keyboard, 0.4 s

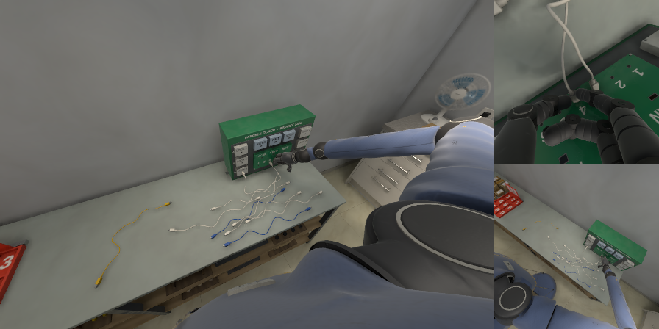R 204 810 784, -41 73 55, -87 -49 0, 0, tips 0 -20 172, 15 7 174, -15 -25 119. Base. Head -24 47. Camera 925, 0 73 68, 100 0 0

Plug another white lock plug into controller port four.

> thumb 0 7 -2
